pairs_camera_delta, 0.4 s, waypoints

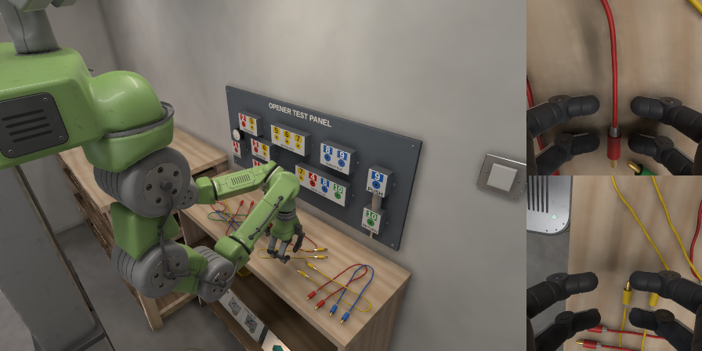R 73 245 996, 5 86 51, 61 -43 66, 25, tips 18 -20 130, 18 20 131, -18 20 131, -18 -20 131. L 43 211 1219, 6 86 51, -89 28 -36, 24, tips 19 20 131, 18 -20 131, -18 -20 131, -18 21 130. Base. Camera 805, -6 -86 -51

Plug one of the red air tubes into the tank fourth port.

R: position x=-1 y=+0 z=+0 rotation rx=-0.3 ry=-0.4 rz=-0.4 thumb thumb_x=+0 thumb_y=+0 thumb_z=+0 index index_x=+0 index_y=+0 index_z=-1 middle middle_x=+0 middle_y=+0 middle_z=-1 ring ring_x=+0 ring_y=+0 ring_z=-1 | L: position x=+0 y=+0 z=+0 rotation rx=+0.0 ry=-0.1 rz=+0.0 grip=-14 thumb thumb_x=+0 thumb_y=-7 thumb_z=+0 index index_x=+0 index_y=+8 index_z=+0 middle middle_x=+0 middle_y=+8 middle_z=+0 ring ring_x=+0 ring_y=-8 ring_z=+0 | base forward=+0 left=+0 turn_left=+0.0
